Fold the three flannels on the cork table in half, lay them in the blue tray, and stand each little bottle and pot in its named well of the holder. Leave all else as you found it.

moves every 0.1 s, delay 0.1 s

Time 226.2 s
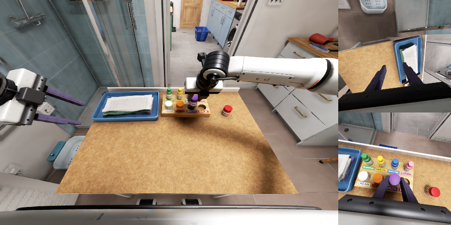C550 R531596353500588547600500501040e600530291 L419578315521589540500460591060e362532227 E500550

R497502500
hold
hold
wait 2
R500500500e500497500
R500502500e500498500
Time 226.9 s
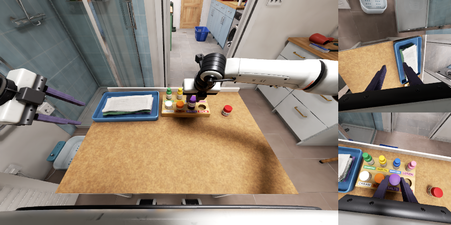C550 R529597353499588547600500501040e599530292 L419578315521589540500460591060e362532227 E500550

R500504500
R501505500
R500504500
R500505500
R500505500
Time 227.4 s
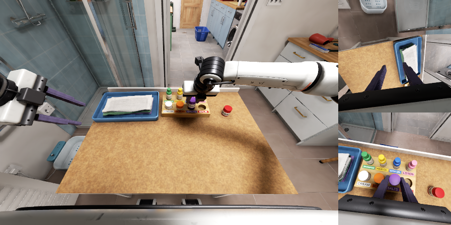C550 R529599353499588547600500501040e599531292 L419579315521589540500460591060e362532227 E500550

R500505500
R500504500
R500504500
R500504500
R500505500
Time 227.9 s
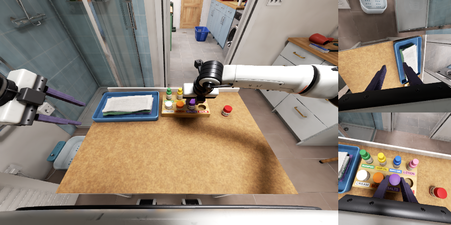C550 R529602353499588547600500501040e598532292 L419578315521589540500460591060e362532227 E500550

R500505500
R500504500
R500504500
R500505500
R500505500
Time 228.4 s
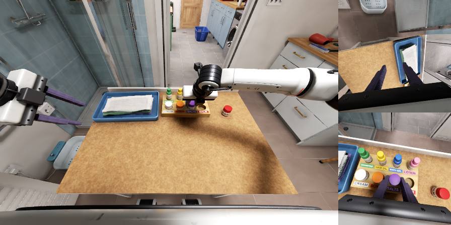C550 R529605353499588547600500501040e598533292 L419578315521589540500460591060e362532227 E500550

R500504500
R500504500
R500505500
hold
R500502499
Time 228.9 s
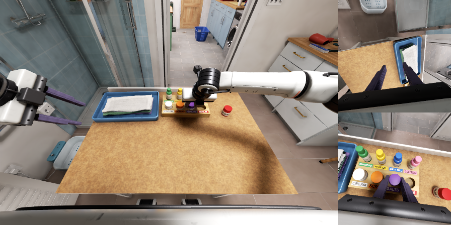C550 R530607353500588547600500501040e598535293 L419578315521589540500459591060e362532227 E500550

R500502499500500500500
hold
hold
R500502499500500500508
hold
hold
